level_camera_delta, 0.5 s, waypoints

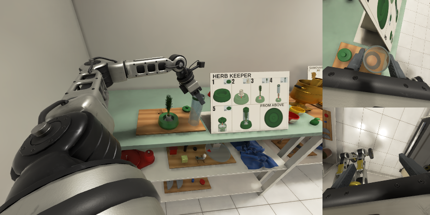R 413 177 -244, 0 100 0, 56 0 -83, 110. L 184 268 491, 59 80 9, 15 0 -99, 57. Base. Head 56 33. Camera 432, 0 55 84, 100 0 0

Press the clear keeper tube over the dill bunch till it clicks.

L497470500500498500490 B500500500
